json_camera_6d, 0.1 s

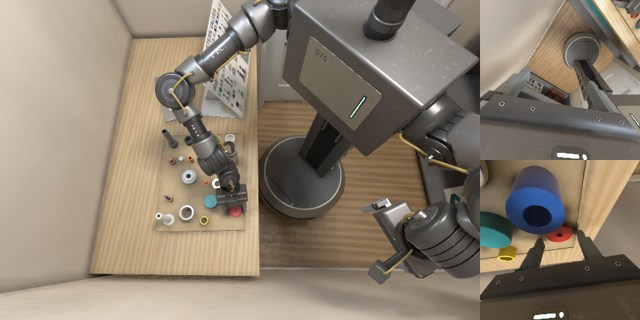R -19 195 1009, 11 73 67, 99 -15 0, 64. L 299 156 539, 13 26 96, -43 -86 29, 110. Base. Camera 1045, -5 -33 -94
{"right": {"position": [-0.019, 0.195, 1.009], "rotation": [-0.103, -0.666, 0.739, 0.989, -0.150, 0.002], "gripper": 0.064}, "left": {"position": [0.299, 0.156, 0.539], "rotation": [-0.894, 0.449, 0.002, -0.429, -0.855, 0.291], "gripper": 0.110}, "base": [0.000, 0.000, 0.000]}

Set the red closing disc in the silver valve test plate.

{"right": {"position": [-0.019, 0.197, 1.014], "rotation": [-0.102, -0.665, 0.740, 0.989, -0.149, 0.002], "gripper": 0.064}, "left": {"position": [0.299, 0.156, 0.539], "rotation": [-0.894, 0.448, 0.000, -0.429, -0.855, 0.291], "gripper": 0.110}, "base": [0.000, 0.000, 0.000]}
